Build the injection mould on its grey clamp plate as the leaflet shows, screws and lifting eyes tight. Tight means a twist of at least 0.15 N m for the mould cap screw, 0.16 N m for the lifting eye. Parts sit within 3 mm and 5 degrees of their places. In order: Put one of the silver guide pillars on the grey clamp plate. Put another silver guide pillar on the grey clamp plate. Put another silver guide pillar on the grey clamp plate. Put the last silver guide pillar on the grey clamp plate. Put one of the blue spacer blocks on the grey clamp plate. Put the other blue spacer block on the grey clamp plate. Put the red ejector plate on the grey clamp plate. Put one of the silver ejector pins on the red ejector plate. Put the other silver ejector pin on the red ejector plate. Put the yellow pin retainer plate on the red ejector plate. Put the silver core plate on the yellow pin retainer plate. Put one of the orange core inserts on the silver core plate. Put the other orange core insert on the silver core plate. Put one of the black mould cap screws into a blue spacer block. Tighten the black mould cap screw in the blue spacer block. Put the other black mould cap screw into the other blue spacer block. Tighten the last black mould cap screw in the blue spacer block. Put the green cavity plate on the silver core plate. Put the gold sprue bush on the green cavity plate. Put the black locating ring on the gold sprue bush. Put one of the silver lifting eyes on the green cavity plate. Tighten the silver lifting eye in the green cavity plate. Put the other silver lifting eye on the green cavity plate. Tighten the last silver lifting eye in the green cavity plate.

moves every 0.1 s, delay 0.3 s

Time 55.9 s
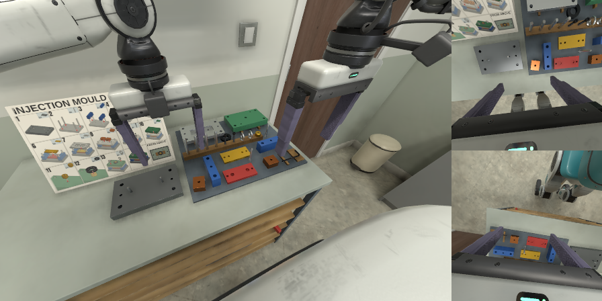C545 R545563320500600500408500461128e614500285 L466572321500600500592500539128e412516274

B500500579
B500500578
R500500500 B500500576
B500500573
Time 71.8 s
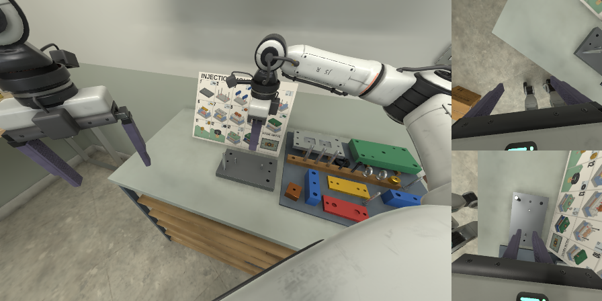C545 R526590349499600500532500595030e594536320 L436572307500600500592500539128e386519253

R555501507
R555500506
R551500506
R546501506
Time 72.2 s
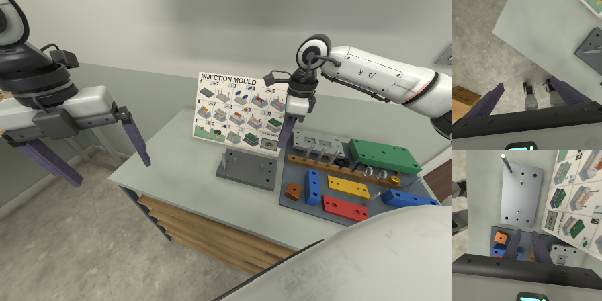C545 R550590352500600500532500595030e610538308 L436572307500600500592500539128e386519253

R533501504
R520500502
R509500502
R503500501
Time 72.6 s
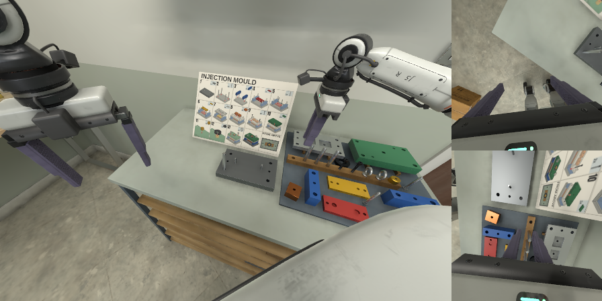C545 R573591354499600500532501595030e619539297 L436572307500600500592500539128e386519253

hold
hold
hold
hold
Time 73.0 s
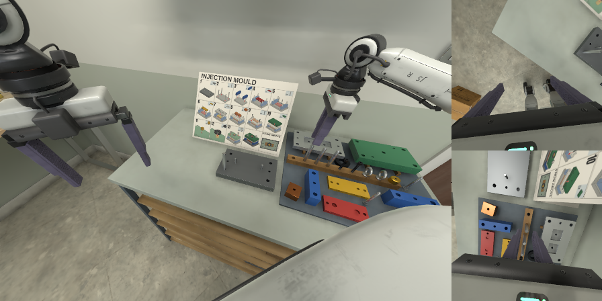C545 R578591355500600500532500595030e621539295 L436572307500600500592500539128e386519253

hold
R499507500
R500516500
R500525500
R500529500
R500524499
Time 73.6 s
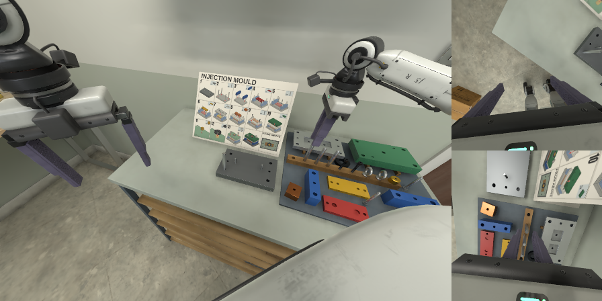C545 R578593355500600500532500595030e621539295 L436572307500600500592500539128e386519253

R500515500
R500507500
hold
R500500500
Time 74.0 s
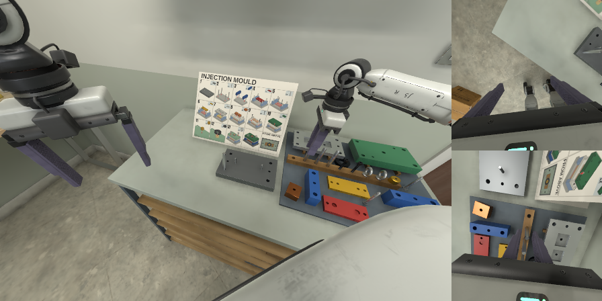C545 R578603355500600500532500595030e621540294 L436572307500600500592500539128e386519253

R500500500500500500470
hold
hold
hold
hold
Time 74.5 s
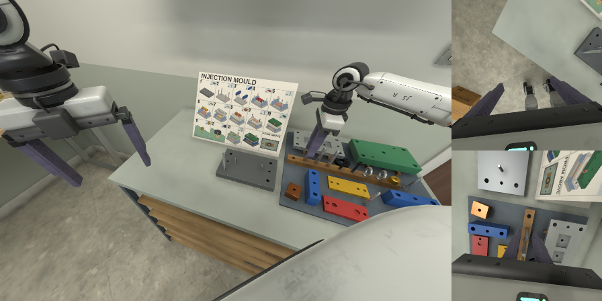C545 R578605355500600500532500595030e622540294 L436572307500600500592500539128e386519253

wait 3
R500494500
R500487500
R499479500
R497474501
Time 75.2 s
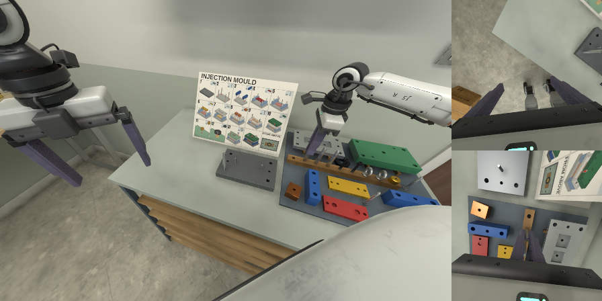C545 R578605355500600500532500595011e622540294 L436572307500600500592500539128e386519253

R490478502e494495507
R480487503e490495512
R466495505e484497520
R455501507e478498526
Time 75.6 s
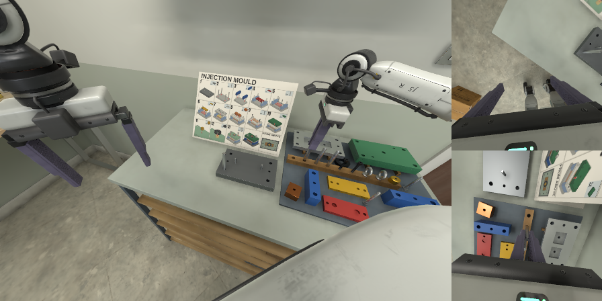C545 R578596355500600500532500595011e621540295 L436572307500600500592500539128e386519253

R449503508
R447503508
R446503508
R446503509
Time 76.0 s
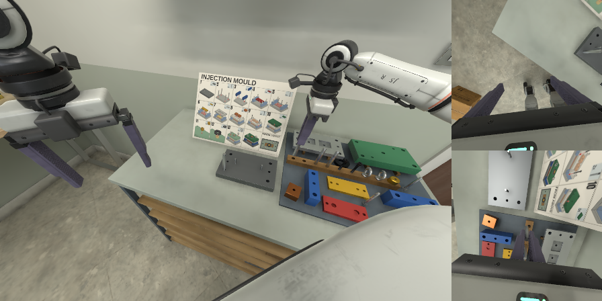C545 R567594357500600500532500595011e614539303 L436572307500600500592500539128e386519253

R446503508
R446503508
R447503508
R448503508e457498517
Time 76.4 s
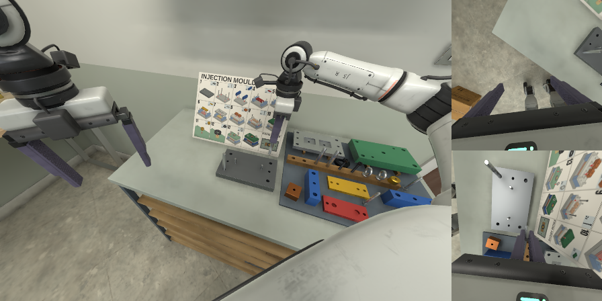C545 R540595361501600499532501595011e599538317 L436572307500600500592500539128e386519253

R453503507e459495513
R461503506e466499509
R476504504e478502505
R489506502
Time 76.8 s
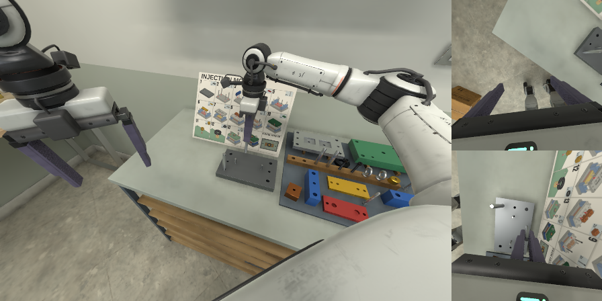C545 R517597365501600499532501595011e580538326 L436572307500600500592500539128e386519253

R496505501
hold
hold
hold
